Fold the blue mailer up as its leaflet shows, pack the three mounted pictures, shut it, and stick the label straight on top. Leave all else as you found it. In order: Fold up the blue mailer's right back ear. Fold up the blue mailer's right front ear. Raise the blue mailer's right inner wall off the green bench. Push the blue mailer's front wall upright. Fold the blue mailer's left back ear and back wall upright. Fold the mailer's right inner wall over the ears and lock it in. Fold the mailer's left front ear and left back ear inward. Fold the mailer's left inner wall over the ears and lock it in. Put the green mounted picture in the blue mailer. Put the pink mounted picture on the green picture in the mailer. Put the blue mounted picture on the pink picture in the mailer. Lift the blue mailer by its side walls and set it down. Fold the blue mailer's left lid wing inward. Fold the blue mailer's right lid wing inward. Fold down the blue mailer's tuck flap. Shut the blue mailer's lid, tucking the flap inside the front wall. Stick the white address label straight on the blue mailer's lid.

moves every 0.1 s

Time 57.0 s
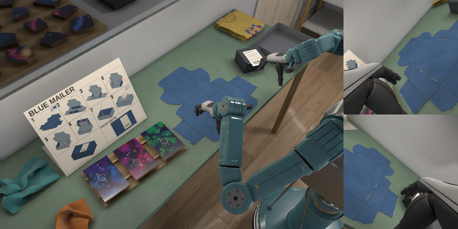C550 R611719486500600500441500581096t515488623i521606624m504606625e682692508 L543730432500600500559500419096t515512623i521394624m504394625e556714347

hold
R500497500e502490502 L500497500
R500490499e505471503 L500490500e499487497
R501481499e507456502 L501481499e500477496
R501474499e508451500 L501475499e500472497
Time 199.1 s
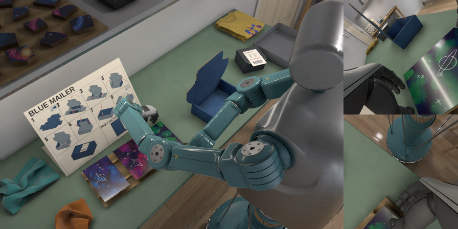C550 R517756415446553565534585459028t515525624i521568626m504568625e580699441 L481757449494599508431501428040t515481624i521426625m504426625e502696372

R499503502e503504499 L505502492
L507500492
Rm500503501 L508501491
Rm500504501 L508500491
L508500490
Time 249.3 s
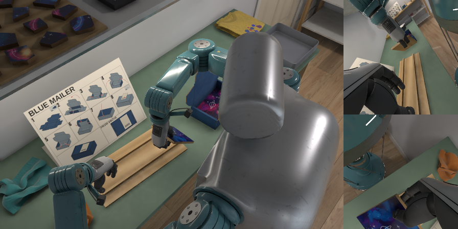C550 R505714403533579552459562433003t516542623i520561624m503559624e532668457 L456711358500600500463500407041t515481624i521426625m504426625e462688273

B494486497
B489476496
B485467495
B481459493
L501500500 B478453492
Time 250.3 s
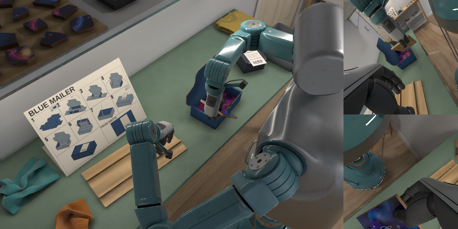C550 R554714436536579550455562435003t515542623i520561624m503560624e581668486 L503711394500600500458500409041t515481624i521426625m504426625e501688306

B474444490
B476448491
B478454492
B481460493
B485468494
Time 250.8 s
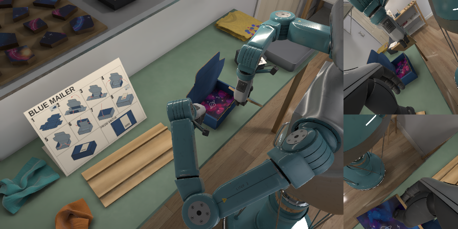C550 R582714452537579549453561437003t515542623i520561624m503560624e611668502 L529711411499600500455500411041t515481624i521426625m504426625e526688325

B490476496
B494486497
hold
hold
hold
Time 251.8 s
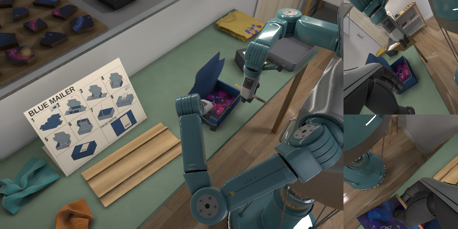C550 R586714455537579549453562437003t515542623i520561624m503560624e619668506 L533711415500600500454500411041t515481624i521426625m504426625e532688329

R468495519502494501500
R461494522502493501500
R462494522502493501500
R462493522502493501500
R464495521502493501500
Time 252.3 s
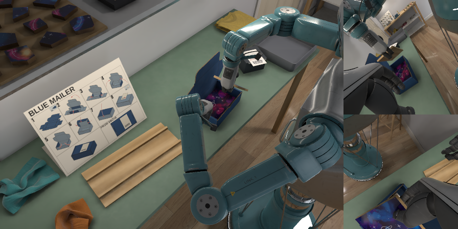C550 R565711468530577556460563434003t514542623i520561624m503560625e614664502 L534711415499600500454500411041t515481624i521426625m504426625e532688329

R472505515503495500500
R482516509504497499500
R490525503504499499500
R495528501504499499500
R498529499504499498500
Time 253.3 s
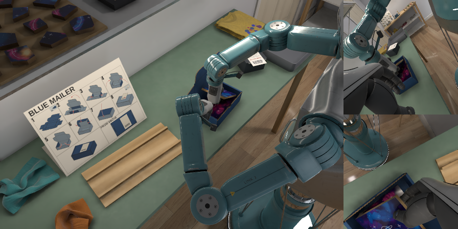C550 R558732471534567566468574441003t514542623i520560624m503560625e607672491 L533711415500600500454500411041t515481624i521426625m504426625e532688329

R500500500
hold
R500501500
R500505499503502501500
R499509499505503501500
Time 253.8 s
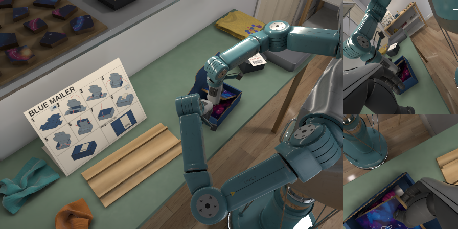C550 R558734471534566567466575443003t514542623i520560624m503560625e606672490 L533711415500600500454500411041t515481624i521426625m504426625e532688329

R499510498506504501500t502526487i501486495m501490496
R499510498505503500500
R499510499504502500500
R500508499
R500504500501500499500t502527486i499488496
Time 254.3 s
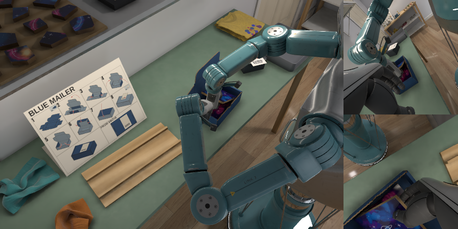C550 R557739471537561570464579450003t514542623i522560624m504561625e605675486 L533711415500600500454500411041t515481624i521426625m504426625e532688329

hold
hold
R500500500
hold
hold
R499500499
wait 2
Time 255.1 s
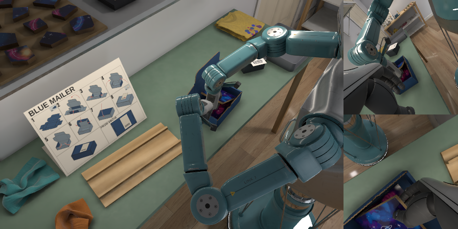C550 R557739470537561570465579450003t514542623i522560624m504561625e604675485 L533711415500600500454500411041t515481624i521426625m504426625e532688329

hold
R500501500499500501500t501514494i499494498m501494498
R500503500497501502500t501500500i500499500m500499500
R500503501496501502500t500499500i500501500m500501500
R500501501496501502500t499499500i500502500m500502500
R500500501497501502500t499499500i500502500m500502500
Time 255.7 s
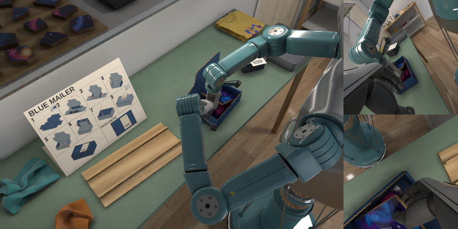C550 R557740471536565567462576447008t515540624i522562625m504562625e606675488 L533711415500600500454500411041t515481624i521426625m504426625e532688329

R500501501497501502500t499498500i500502500m500503500
R500501502496501501500t500487500i500510500m500509500
R500501502496500501500t501482501i500515501m500513500
R500501501497500502500t501478500i499520500m500516500
R501500501497501502500t501479500i499518500m500516500
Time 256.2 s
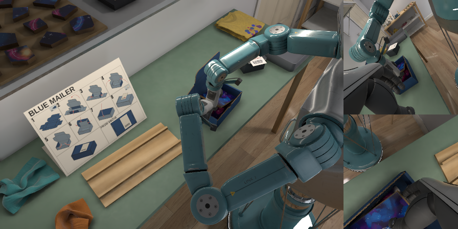C550 R557741471535570562459571442040t515523624i522578626m504577626e608676491 L533711415500600500454500411041t515481624i521426625m504426625e532688329

R501500502496501502500t500480500i499518500m501521499
R500501502496501502500t500481500i500517500m501523498
R501502502497501502500t500482500i500516499m500519499
R501502502497501501500t500484499i500511498
R501502502496501501500i499506498m500503501
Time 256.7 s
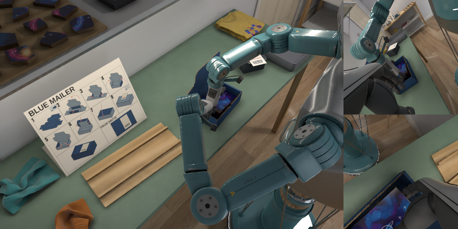C550 R557741472534575557456566439096t515492624i522607624m504606625e611677494 L533711415500600500454500411041t515481624i521426625m504426625e532688329

R501502502496501502500
R501502502497501502500i500499500
R501502502497501502500i500498501
R501503503496500502500i500498501
R501503503496500502500i500498501m500499500
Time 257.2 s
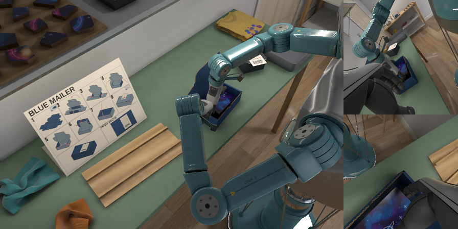C550 R558743473531580551453560435096t515488623i521608623m504607625e614679497 L533711415500600500454500411041t515481624i521426625m504426625e532688329

R501503502497501501500i500497501
R501503502497501501500m500498500
R501504502496501502500m500499500
R501504503496501502500i501498501
R501503503497501502500
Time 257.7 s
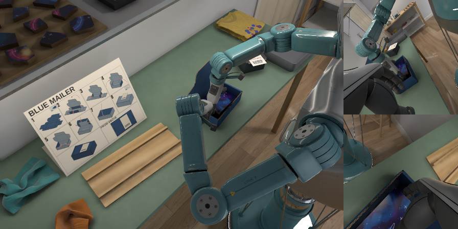C550 R558745473530584545450554432096t515488623i521606624m504606625e617680500 L533711415500600500454500411041t515481624i521426625m504426625e532688329

R501503502497501502500
R501503502497501501500
R501503503496501501500i499498501
R501504503496501502500
R501504502497500502500
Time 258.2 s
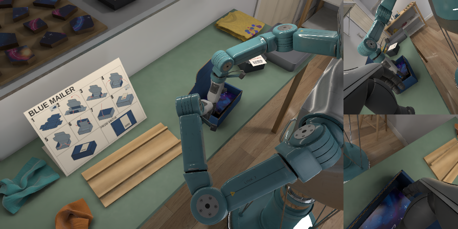C550 R558747474528588539447548430096t515488623i521605624m504606625e620682502 L533711415500600500454500411041t515481624i521426625m504426625e532688329

R501503502497500502500
R501503502496501502500
R501503502496501502500
R501503502497501502500e504499504
hold
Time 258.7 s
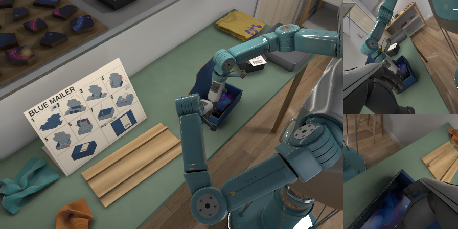C550 R559749475525591533445541428096t515488623i521605624m504606625e623684504 L533711415500600500454500411041t515481624i521426625m504426625e532688329

hold
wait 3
Ri500499500
hold
hold
R501502501499500500500
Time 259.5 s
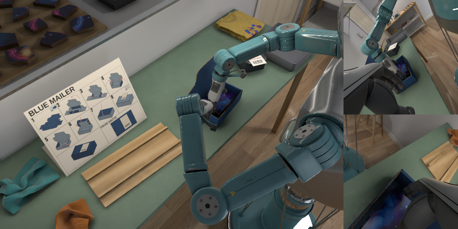C550 R559749475525591533444541428096t515488623i521605624m504606625e624683504 L533711415500600500454500411041t515481624i521426625m504426625e532688329

R501503501498500501500
R501504501497499502500
R501504501497499502500i499498500
R501504501498500502500i499497501
R501503501498500502500i500496501
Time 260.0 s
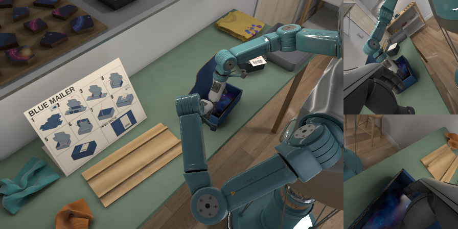C550 R559751475522593529444536426096t515488623i521605624m504606625e626685505 L533711415500600500454500411041t515481624i521426625m504426625e532688329

R501503501498500502500i500494502
R500503501497500501500i500493502
R500503501498499501500i500493502
R500503501498499502500
R500503500498500502500i500495501m500501500
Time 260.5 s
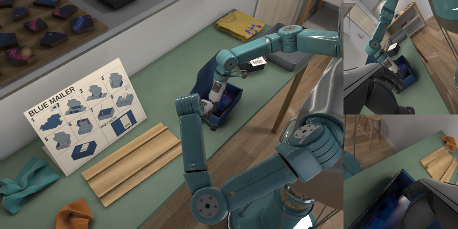C550 R559752475518595525443531424096t515488623i521600626m504606625e628686505 L533711415500600500454500411041t515481624i521426625m504426625e532688329

R500503500498500501500i500495501
R499503499498500501500i500495501
R499503499498500501500i500494501
R499503499498500502500
R499502499498500502500i499494502
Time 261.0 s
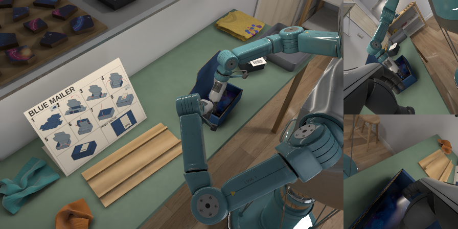C550 R559753475515597521442525423096t515488623i521597626m505605626e630688506 L534711415500600500454500411041t515481624i521426625m504426625e532688329

R500493499497500502500i499494502m499502499
R500483500496500502500i499496501m499503499
R501475502496500503500i500497500
R503473504495500503500i500501499
R503472505495500504500i500503499m500499500
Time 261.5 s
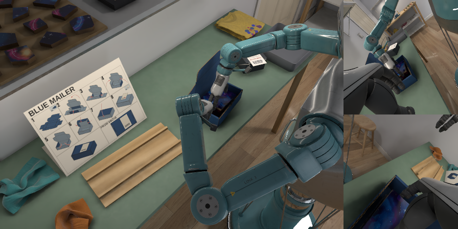C550 R559745475510599513441517421096t515488623i521594627m503608625e634686510 L533711415500600500454500411041t515481624i521426625m504426625e532688329

R503474504495500504500i500504499
R502483502i500508498
Ri501508498
Ri501507499
Rm501500500
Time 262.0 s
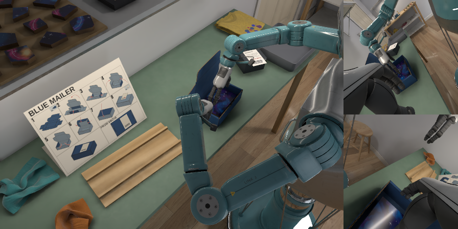C550 R560737476506599509441511420096t515488623i521605624m504607625e637684512 L533711415500600500454500411041t515481624i521426625m504426625e532688329

R500500501499500500500t500502501i500493501m501496501 L500501502t500497500i500502500m500503500
R503499506498500501500t500508501i500488501m500491500 L502506510501501499500t500495500i500504500m500505500
R506498512497500502500t500511501i500490500m500488500 L504511520502503498500i500504500m500505500
R508498515496500503500t500513501i500494499m500488500 L505513525503503498500t500496500i500504500m500505500
R508498516495499503500i500492499m500488500 L505514525503503498500t500496500i500504500m500505500
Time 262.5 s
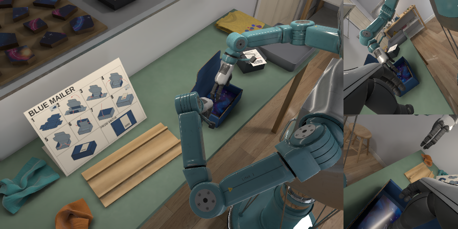C550 R562737480503600505440506420080t515499626i521592626m504594625e641684514 L535715422502600503451503413031t515476624i521430625m504431625e532692336

R507497515495499503500i500489500m500488500 L505515524503503499500i500504500
R507498515496500503500t500503498i500489500m500488500 L505514524503503499500t500499500i500501500m500501500
R508501515496500503500t500507499i500488500m500488500 L505514524504503498500t500493499i500504499m500503499
R508504514496500503500t500510500i500488500m500488500 L505514525504503498500t500499500i500502500m500500499
R508504515497500502500t500511500i500490500m500489500e512500504 L505514524503503498500t500496499i500503499m500502499
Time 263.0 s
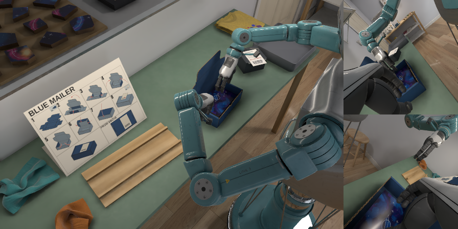C550 R566736488497600497441496419050t515510624i521574626m504575625e649686516 L538723435506599508447510416020t516471624i521435625m504436625e533698346

R508505514497500502500t500511500m500495500e511500504 L505514524503503498500t501489497i500507498m500504499
R508505515497500503500t500511500i500497500m500497500e511501502 L505515524503502499500t500499500i500501500m500500501
R508505514496500502500t500501500i500497500 L504516523503502499500t500495499i500502500m500501500
R508504514496500502500t501510498i500491498m500495499 L504517522t499507502i500496502m500497501
R508506514496500502500t500504500i500500499m500499500 L504519522502501499500
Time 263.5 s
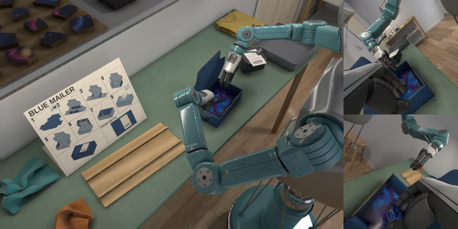C550 R570739495493599490441488420030t515522624i521565625m504568625e655687517 L541731448509599512444515419014t516466623i521438625m504437625e536702357

R508505515497500503500t500509499i500497499m500498499 L504518522503501499500i500497501
R508505515497500503500t499500501i500505501m500502501 L504518522503501499500
R508505514497500503500 L504518522502501499500
R508505513496500502500 L504517520502501499500
R505503509t500499500 L502510513
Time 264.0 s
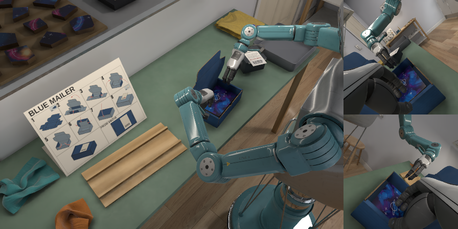C550 R574741503488598484442480421027t515526625i521568625m504568626e659689517 L543741460512598516442520421022t515471624i521435626m504435625e541705367

hold
L500500500
hold
hold
hold
hold
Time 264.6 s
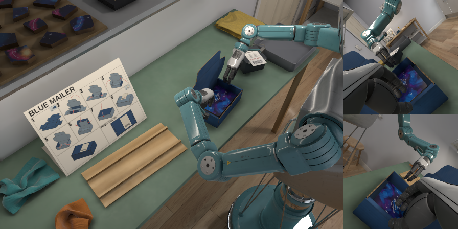C550 R574742503488598483442479421028t515526624i521568625m504568626e659689516 L543742461512598517442521421022t515472624i521435626m504435625e541706368

L499500499
hold
hold
hold
R500504500 L500509500
R500509500 L500518500
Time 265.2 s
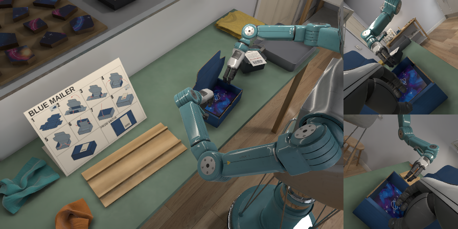C550 R574742503488598483442479421028t515526624i521568625m504568626e659689516 L543743461512598517442521421022t515472624i521435626m504435625e541706368

R500511500 L501523500
R500510500 L501523500
R500510500 L500520500
R500511500 L500517500
R500511500 L500514500
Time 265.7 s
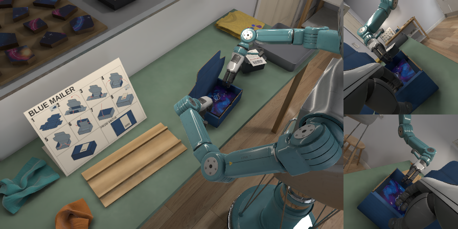C550 R574748503488598483442479421028t515526624i521568625m504568626e658691515 L543754461512598517442521421022t515472624i521435626m504435625e545709369

R500510500 L500512500
R500510500 L500511500
R500510499 L500510500
R500506500 L500506500
L500502500
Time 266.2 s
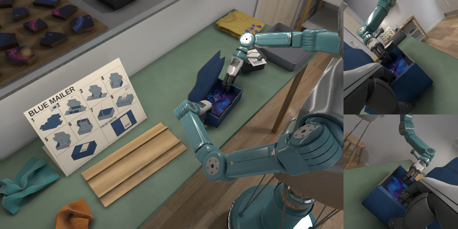C550 R574753503488598483442479421028t515526624i521568625m504568626e657694513 L543760461512598517442521421022t515472624i521435626m504435625e546710370

R500500500
hold
Rt500503500i500497500m500496500 Lt500497500i500503500m500503500
Rt500506500i500495500m500494500 Lt500495500i500506500m500505500
Ri500495500m500494499 Lt500495500m500505500
Rt500505500i500495500m500494499 Lt500495500i500506500m500505500
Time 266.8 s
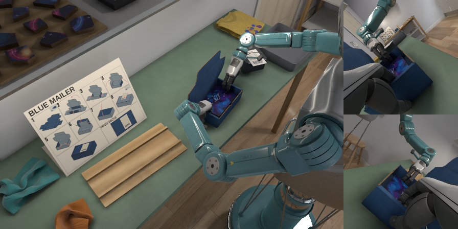C550 R574753503488598483442479421017t515531624i521563625m504562625e657694513 L543760461512598517442521421012t515467624i521440626m504440625e546710370

Rt500505500i500495500m500494500 Lt500496500i500506500m500505500
Rt500504500i500495500 Lt500496500i500506500m500505500
Rt500505500i500495500m500495500 Lt500497499i500504499m500501499
Rt500500499i500495500m500494500 Lt501490496i500507497m500502498
Rt500499500i500494500m500499500 Lt502483493i499511495m500504497
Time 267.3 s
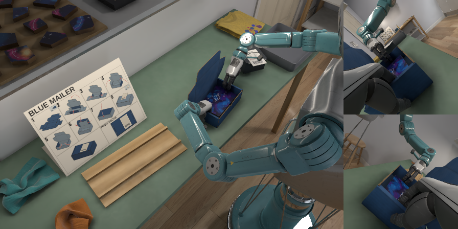C550 R574753503488598483442479421008t515533625i521557626m504556626e657694513 L543760461512598517442521421006t515464624i521444626m504443625e546710370

Rt500505499i500497499m500498499 Lt502481493i499513494m500506497
Rt501514496i499494497m500496497
Rt502521493i499490495m500494497
Rt502522492i499488495m500493496 Lm501506498
hold
hold
Rt502520493
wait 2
R500498500 L500500500501501499500
